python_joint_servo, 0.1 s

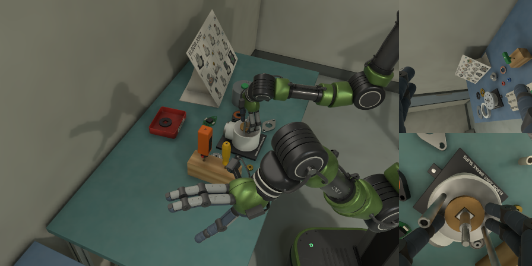R joints 0 4 94 -35 -81 -114, 518 -282 932, -1 2 -100, -40 91 2, 53, tips 0 -36 145, 12 34 146, -12 33 147. L joints 15 30 111 0 -109 0, 717 391 1312, 92 25 -32, -31 -8 -95, 126, tips 0 75 145, 12 -74 147, -12 -74 147. Torso joints 777. Base. Camera 696 751 1888, 1 -72 -70, -100 -1 0
right.servo_j([0.003, 0.069, 1.641, -0.617, -1.422, -1.985])
right.gripper.move(0.053)
right.move_thumb(0.000, -0.036, 0.145)
right.move_index(0.012, 0.034, 0.146)
right.move_middle(-0.012, 0.033, 0.147)
left.servo_j([0.262, 0.518, 1.930, 0.001, -1.895, 0.001])
left.gripper.move(0.126)
left.move_thumb(0.000, 0.075, 0.145)
left.move_index(0.012, -0.074, 0.147)
left.move_middle(-0.012, -0.074, 0.147)
torso.move(0.777)
base.move(0.000, 0.000, 0.000)

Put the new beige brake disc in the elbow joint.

right.servo_j([0.005, 0.070, 1.644, -0.615, -1.424, -1.988])
right.move_thumb(0.000, -0.035, 0.145)
right.move_index(0.012, 0.035, 0.146)
right.move_middle(-0.012, 0.034, 0.147)
